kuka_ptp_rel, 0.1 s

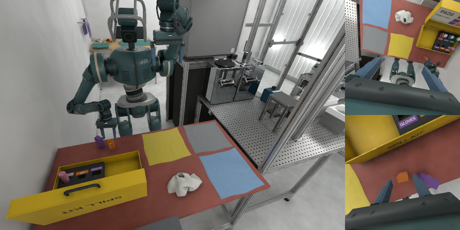R joints 2 39 -26 137 27 -107 55, 317 -221 114, 23 -4 -97, -18 -98 0, 55. L joints 152 10 -132 60 -27 105 -145, 445 111 606, 0 0 -100, 0 -100 0, 110. Torso joints 479. Base. Camera 1117 -89 843, -75 26 -60, 30 95 4

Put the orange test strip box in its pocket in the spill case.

R: PTP_REL {A1 -0.33, A2 0.04, A3 -0.19, A4 -0.32, A5 -0.36, A6 0.61, A7 -0.07}
